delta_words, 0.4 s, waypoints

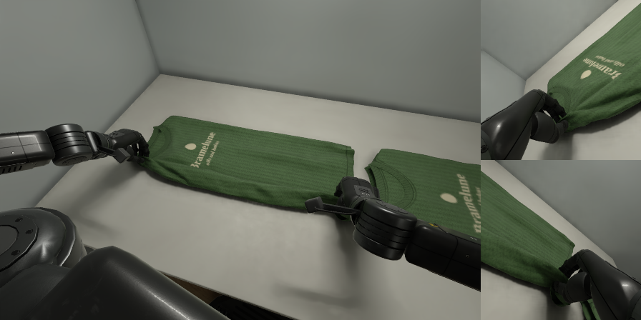R 234 516 263, 4 99 14, 30 -15 94, 1, tips 16 42 123, 21 58 126, 4 58 126, -13 51 122, -27 53 109. L -310 517 423, 3 100 9, -30 10 -95, 0, tips 17 -42 122, 22 -58 126, 4 -57 125, -12 -52 122, -28 -54 109. Base. Head 29 49. Camera 557, -2 78 62, 100 3 0

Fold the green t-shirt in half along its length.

R left 1 down 14 near 2 tipnear 1 close 1t502522490i499484494m500492496r500500500 L left 1 down 12 near 3 tipnear 1t500481491i498514495m500507497r500500500l500500500
